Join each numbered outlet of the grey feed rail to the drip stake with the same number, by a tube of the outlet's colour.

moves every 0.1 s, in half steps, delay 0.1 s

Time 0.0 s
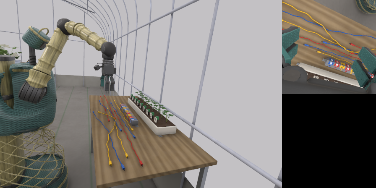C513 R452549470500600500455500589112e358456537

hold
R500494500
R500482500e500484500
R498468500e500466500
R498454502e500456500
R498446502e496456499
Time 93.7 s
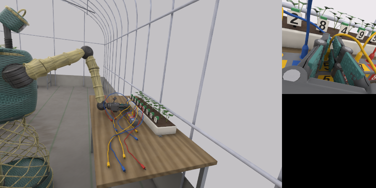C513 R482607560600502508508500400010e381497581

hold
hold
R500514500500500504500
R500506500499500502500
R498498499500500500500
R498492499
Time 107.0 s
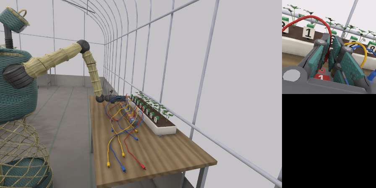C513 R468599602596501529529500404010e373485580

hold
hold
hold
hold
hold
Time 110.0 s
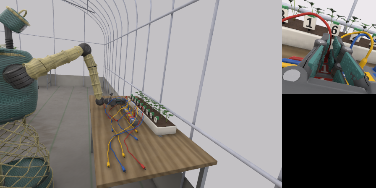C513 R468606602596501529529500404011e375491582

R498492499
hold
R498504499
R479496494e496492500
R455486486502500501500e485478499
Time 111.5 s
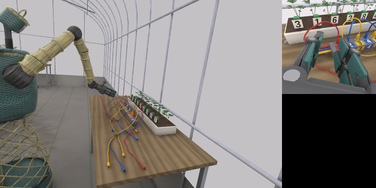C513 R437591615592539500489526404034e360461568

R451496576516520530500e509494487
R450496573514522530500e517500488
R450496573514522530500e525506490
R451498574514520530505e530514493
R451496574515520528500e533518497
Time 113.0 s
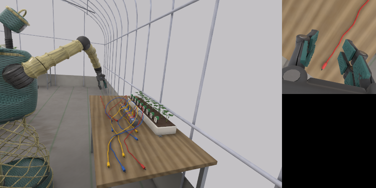C513 R396591675529595489419518444056e378481574

R466542550515522528503e534560513
R472554542515522528500
R478560534515520528500
R484556523513516522500
R488544514508512515500
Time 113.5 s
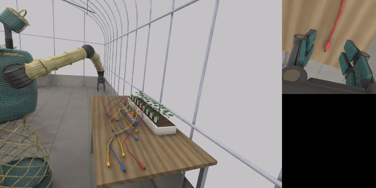C513 R389604685503600498408502462059e386497577

R495524506505508507500
hold
R501500498
hold
hold
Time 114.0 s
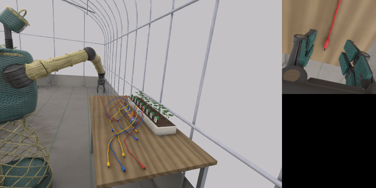C513 R388607686500600501406500465059e387499577

hold
hold
R501500498
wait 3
R500522500500500500461
R503546499
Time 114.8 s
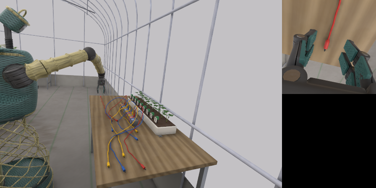C513 R388608686500600501406500465058e387500577

R503562499e509540513
R500560500499500502500
R498542499
R498524499
R498508499
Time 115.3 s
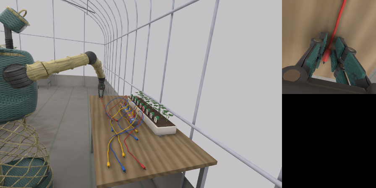C513 R389621686499600500406499465020e389507579

R498508499500500500480
hold
hold
hold
hold
hold
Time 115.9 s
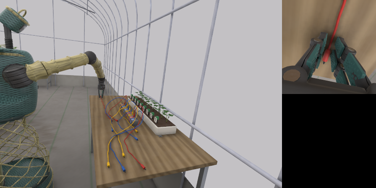C513 R389621686500600500406500465016e389507580

hold
hold
hold
hold
R498484495496498498500
R502458487494496495500
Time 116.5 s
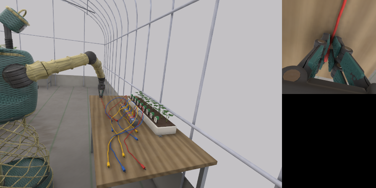C513 R389621686500600500406500465010e388506579

R506422479488494487500
R509402464484492483500e472428488
R515400447480490478500e471422483
R523414431476488477500e469422478
R530432414476488477500e475424470
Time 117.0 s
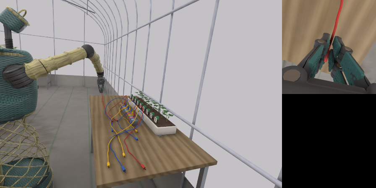C513 R392600676514598488410508458010e382488575

R533448403477488479500e486430461
R537464395479490483500e494436454
R538476394483492485500e497442452
R539484392483490485500e497446452
R537486391481490484500e493450456
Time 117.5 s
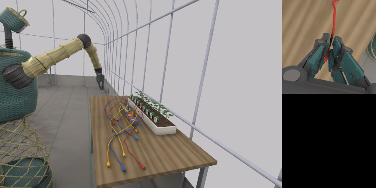C513 R401589650532591474416515447010e380470562

R537486391481488484500e489452459
R540488390481488484500e489454459
R540488390482488482500e487458460
R537486391482488482500e486460461
R536486393481488484500e483460462
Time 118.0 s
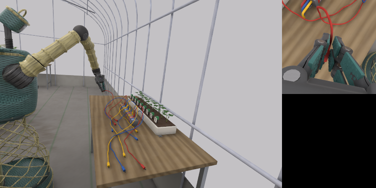C513 R411586621549580466426518436010e377458551

R539486392481488484500e482462464
R539488392484486483500e484464465
R541488393484486483500e483466467
R541490393484486483500e484470470
R542492394484486483500e485476472
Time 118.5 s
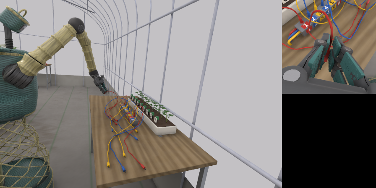C513 R422583593565566462437518424010e373449541

R547494394484486483500e487478473
R549494395486484484500e489482477
R550496397486484484500e495486479
R550496397487484482500e503492481
R551500398487484482500e509498482
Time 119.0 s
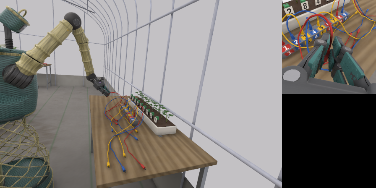C513 R435581565579551465452516414010e372444534

R553502399487484482500e515502483
R555502400487484482500e525508481
R557502401487484482500e535514480
R565508407487482482500e547524483
R572518420488480480500e558540491
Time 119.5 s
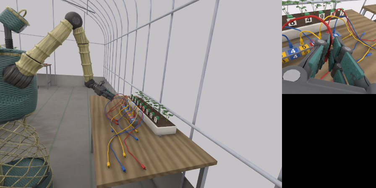C513 R450582539590534473468512406010e379447528

R582532452488478478500e571562511
R591544488487478478500e575582533
R592552522488480478500e571594549
R587552546490480479500e559596557
R578544564489482481500e544590560
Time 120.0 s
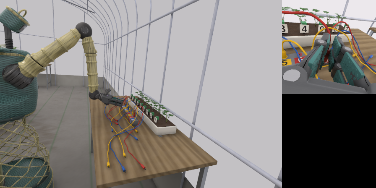C513 R473592534598514489488506401010e397468537

R567534576491482482500e530580560
R550522570494484486500e516558548
R532514552495488488500e510542534
R515506528
hold
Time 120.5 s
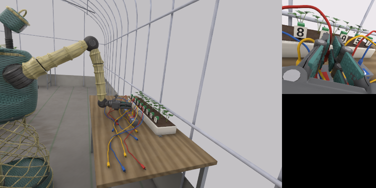C513 R487599550600501501501500400010e401482548

hold
hold
hold
R500514500
R498526499
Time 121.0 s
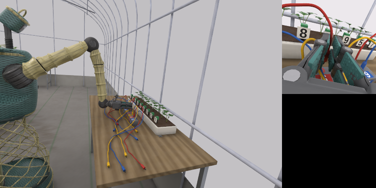C513 R487599550600501501501500400010e402482548

R498522499
hold
hold
hold
hold
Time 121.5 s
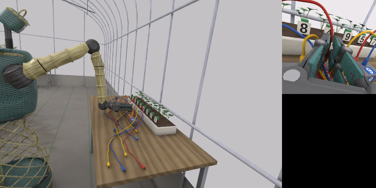C513 R487603550600500501501500400010e403485549

hold
R497502501
R497506501
R500508500499500502500
R503508499
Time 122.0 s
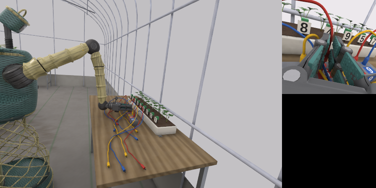C513 R487604550600501501501500400010e403486549

R502512501
R502518501499500502500
R502522501
R502524501500500504500
R502528501e511512492
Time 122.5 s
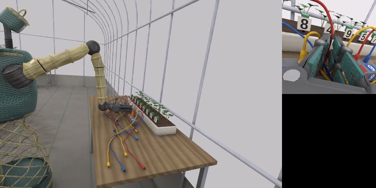C513 R487606550600501501501500400010e404488550

R502528501e511512492
R503526499501498507500e507508495
Re505506498
hold
hold
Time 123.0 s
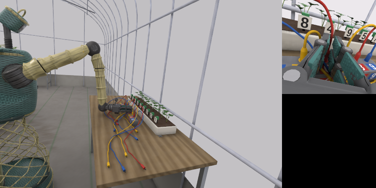C513 R487607550600501501501500400010e405489550

R502516501500500504500
R502506501499500502500
R500500500
R500494500500500500500
R500492500
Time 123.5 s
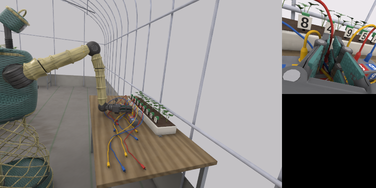C513 R487607550600501501501500400010e404488550

hold
hold
R499492502499500497514
hold
hold
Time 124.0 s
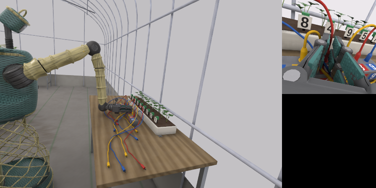C513 R487606550600501501501500400018e404487550

R498502499501500498500
R487500498
R466494501e493490501
R453486501507500504500e490474488
R457482501517500511500e494458468
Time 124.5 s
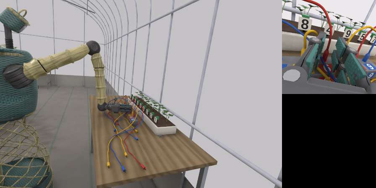C513 R482605550600500501501500400024e402485550

R467482499526498515504e498448445
R476482499530496520500e502446429
R479484501532496521505
R481480502533498523500
R482482500532496525500
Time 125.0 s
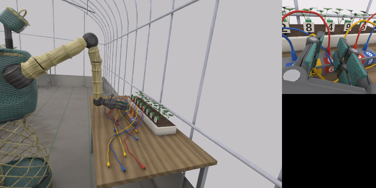C513 R475600550599516505501526403030e403471532

R484480501529496526500
R483484498527496527504
R482482495526496529500e496458388
R480482495526496529500
R479482492525498530500
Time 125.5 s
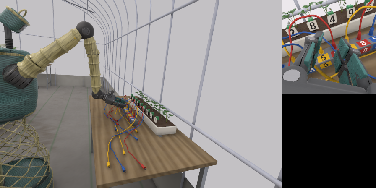C513 R470596550592537514493550413034e401459504

R479482489523500534505
R479480487520500535500
R477480484519502534500
R475480483516504535500
R474480480512506538505
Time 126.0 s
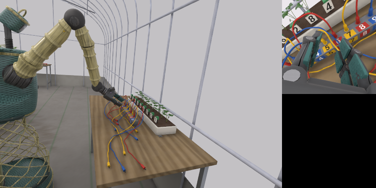C513 R464591546577560523475561425039e394450479

R472480479510508538500
R473482478506510537500
R475482478504514536500
R479484480503516535505
R480484481500518531500
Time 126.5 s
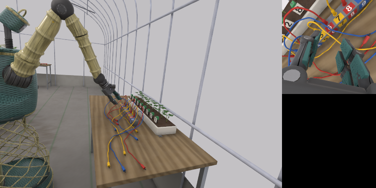C513 R457586540555580522449554433047e377437486

R481486484499518529500
R484488487498518526500
R485490486497518523504
R483488485496522525500
R480486481497526528500
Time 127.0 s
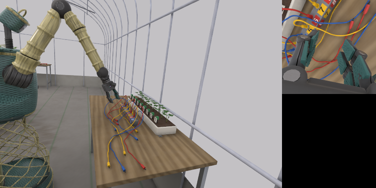C513 R453583535537592514427538444053e358434526

R479486483495528527500
R480486481495528527504e468542607
R480488481495530527500e481540582
R482488482496532525500
R482490482495532522500
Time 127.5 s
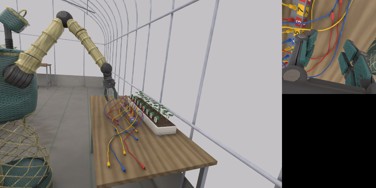C513 R447579531515599505407516466057e350444553

R482488482496532521503
R483490485498528517500
R488492487498520513500
R495494493498512508500
R496498498
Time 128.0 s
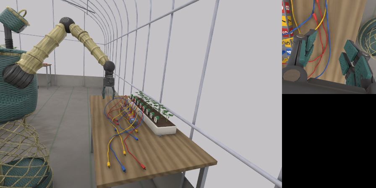C513 R444576527501600501401501489060e351449561

hold
hold
hold
B500500495
R500500500 B500500482
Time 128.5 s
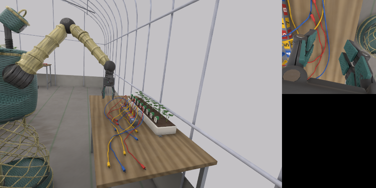C513 R443576526500600500400500490060e351450561

R499500497 B500500465
R501500494 B500500450
B500500440
R499500497 B499500434
R498498499500502500500 B499500433
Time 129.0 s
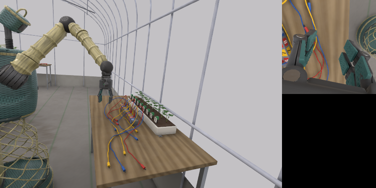C513 R443576491500600500400500509060e358450542

R498498499 B499500436
B499500445
B499500459
R499498504 B499500475
hold
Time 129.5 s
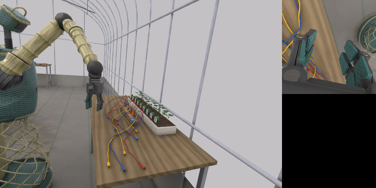C513 R435576457500600501404500527060e362450523

R501500506
hold
R500500502500498500500
hold
hold
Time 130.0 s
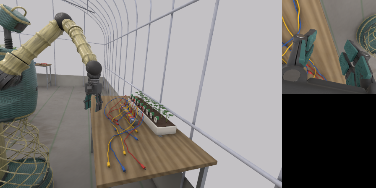C513 R435576458500600500404500527060e361450523

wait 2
R502500502
R508502505500502496500
R517504512503504492500e499494492
R526506519503506488500e498490484
R536508526506508484500e498488482
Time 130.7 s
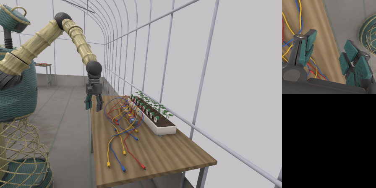C513 R438577460504600501404503529060e361449522

R545508533506510480500e496486478
R554506541508514477500e495484473
R560502546510518475500e493480467
R563498552511522471500e492478463
R567492557513526469500e490474459
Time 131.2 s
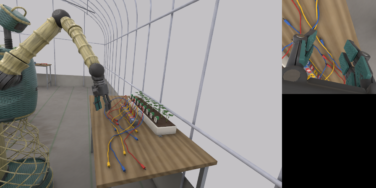C513 R452579470523597506411519541060e360445515

R568484563515530469500e491474453
R568476565519534470500e489472449
R564468567521538470500e488472443
R556462568523542472500e484472440
R544456567525544474500e482472436
